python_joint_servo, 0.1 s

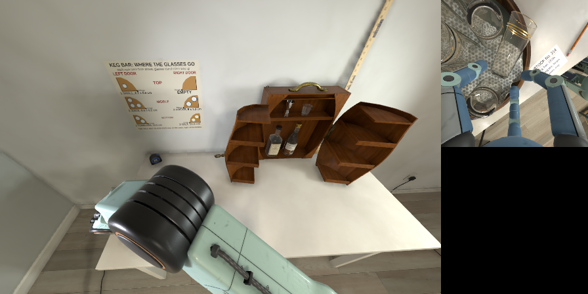R joints -63 48 88 -31 57 -123, 300 431 118, 24 -32 -92, -87 -48 -6, 52, tips 0 -59 145, 18 11 145, -19 11 146. Torso joints 306. Base. Head -3 43. Camera 53 206 784, 73 -4 -68, -5 -100 0
arm.servo_j([-1.108, 0.842, 1.532, -0.546, 1.001, -2.154])
arm.gripper.move(0.052)
arm.move_thumb(0.000, -0.059, 0.145)
arm.move_index(0.018, 0.011, 0.145)
arm.move_middle(-0.019, 0.011, 0.146)
torso.move(0.306)
base.move(0.000, 0.000, 0.000)
head.move(-0.050, 0.749)

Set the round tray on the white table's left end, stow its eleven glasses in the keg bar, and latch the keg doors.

arm.servo_j([-1.088, 0.874, 1.497, -0.517, 1.019, -2.185])
arm.gripper.move(0.056)
arm.move_thumb(0.000, -0.063, 0.146)
arm.move_index(0.020, 0.011, 0.146)
arm.move_middle(-0.020, 0.011, 0.146)
